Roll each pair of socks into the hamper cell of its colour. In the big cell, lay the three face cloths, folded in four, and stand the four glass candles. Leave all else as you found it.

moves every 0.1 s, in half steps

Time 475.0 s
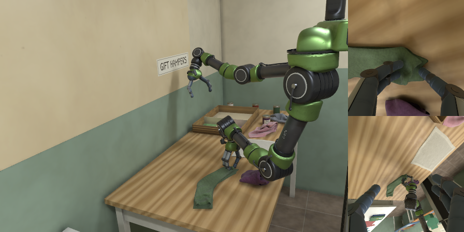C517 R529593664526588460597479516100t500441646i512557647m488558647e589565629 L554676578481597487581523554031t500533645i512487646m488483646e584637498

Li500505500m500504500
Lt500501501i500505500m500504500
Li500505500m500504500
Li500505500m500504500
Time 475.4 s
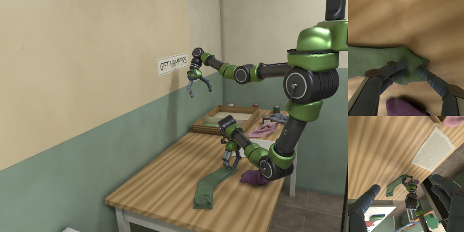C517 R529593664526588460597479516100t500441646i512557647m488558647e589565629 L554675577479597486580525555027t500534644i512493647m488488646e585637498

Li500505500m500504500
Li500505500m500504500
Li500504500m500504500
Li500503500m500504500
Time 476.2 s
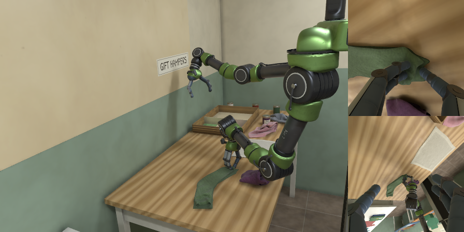C517 R529593664526588460597479516100t500441646i512557647m488558647e589565629 L554675577479597486580525555019t500535644i512500647m488497647e585637498

Lt500491499i500507496m500505497
Lt500482496i500513493m500511494
Lt500476493i500516490m500515491
Lt500481494i500512493m500514493
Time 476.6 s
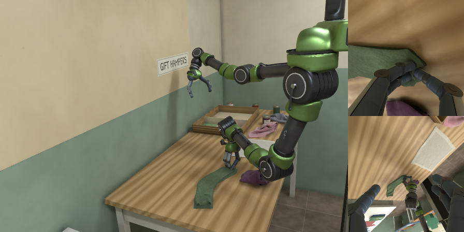C517 R528594664526588460596479516100t500441646i512557647m488558647e589565629 L553677577478596485579526555000t500521642i512508642m488506642e585637498

Lm500511495
Lt500486496i500509495
hold
L501502496499500498500t500488497i500505497m500506497
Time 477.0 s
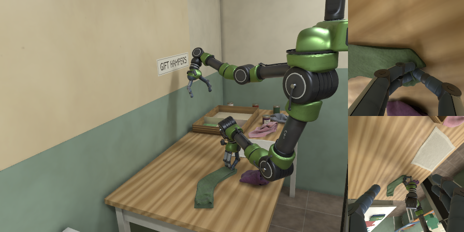C517 R528593664526588460597479516100t500441646i512557647m488558647e589566629 L553677577477596485579527555000t500520642i512508642m488506643e585637498

L501500496501502496500t500498500i500487502m500489502
L501498496502502493500t500510503i500470505m500474504
L499492496504500493500t500515503i500467504m500469504
L501488498506500490500t500517503i500471502m500475502
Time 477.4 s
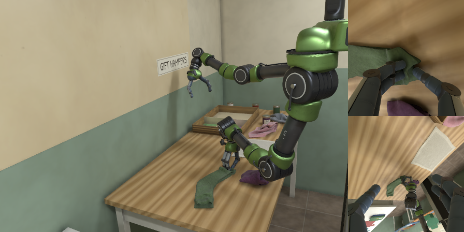C517 R528593664526588460596479516100t500441646i512557647m488558647e589566629 L553676577480597486580525554021t500524644i512485646m488486646e584637497

L504490499506500490500t500516502i500481500m500481500
L504490499506500490500t500512502i500490500
L504490501506500492500t500508501
L506488500506500492500t500501500m500497500
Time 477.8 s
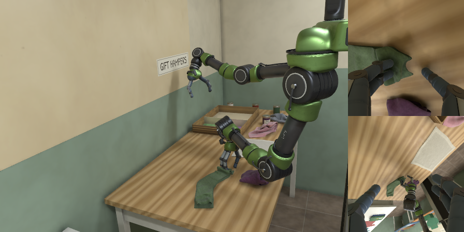C517 R528593664526588460596479516100t500441646i512557647m488558647e589566629 L554675577485598489581519555055t500540646i512468647m488468646e584637497

L507488502506500492500t500495499
L507490502
L507490502505500495500t500496500
L507490502505500495500t500498500
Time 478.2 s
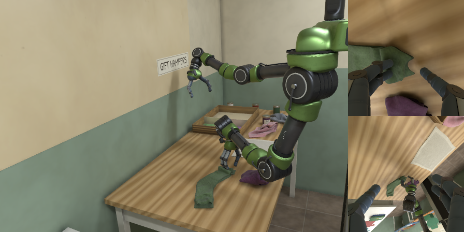C517 R528593664526588460596479516100t500441646i512557647m488558647e589566629 L555673578489599491582514555051t500536645i512467647m488467646e583637497

L507490502504500493500
L507492502505500495500t500499500
L506492500503500495500
hold
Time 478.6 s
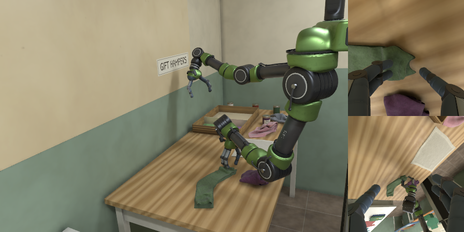C517 R528593664526588460596479516100t500441646i512557647m488558647e589566629 L556672578492599494582510556050t500534645i512467647m488467646e583637497

L504496499501500498500
hold
hold
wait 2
L499504496
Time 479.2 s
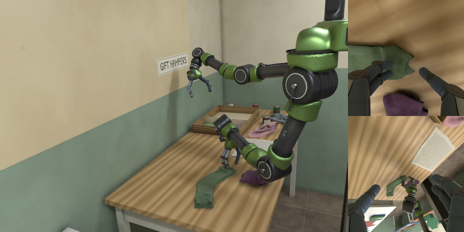C517 R528593664526588460596479516100t500441646i512557647m488558647e589566629 L556672579493600494583509556050t500534645i512467647m488467646e583637497

L498510494
L496518493501500502500
L494522493
L494522493
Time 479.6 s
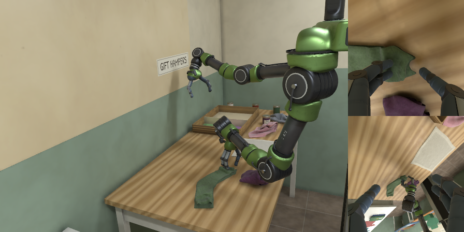C517 R528593664526588460596479516100t500441646i512557647m488558647e589566629 L556674578492600494583510556050t500534645i512467647m488467646e583637496

L495518495
L497512497501500502500
hold
L501502498
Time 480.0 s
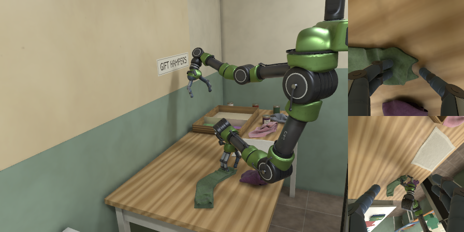C517 R528593664526588460596479516100t500441646i512557647m488558647e589566629 L555677578492599494582510556050t500534645i512467647m488467646e583637495

hold
hold
L499502496t500495500i500505500m500505500
L496502495
L494502493499498502500i500505500
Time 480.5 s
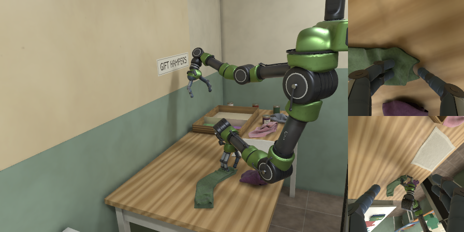C517 R528593664526588460596479516100t500441646i512557647m488558647e589566629 L555677578492600495582510556043t500531645i512471647m488471646e583637495

L493502491t500495500i500505500m500505500
L493500491497500505500t500495500i500505500
L493502491497500505500t500495500i500505500m500504500
L495500491495500505500t500495500i500505500m500504500
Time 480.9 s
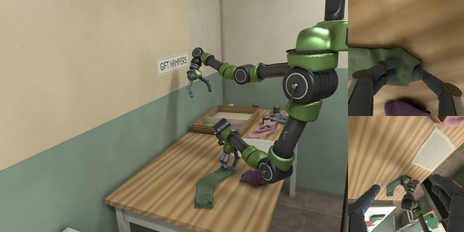C517 R528593664526588460596479516100t500441646i512557647m488558647e589566629 L553677577490599494582512556033t500526645i512476647m488475646e583637495

L495502491495500505500t500495500i500505500m500504500
L495502491496500507500t500496500i500505500m500504500
L494500493496500507500t500496500i500505500m500504500
L493500491496500507500t500496500i500505500m500504500
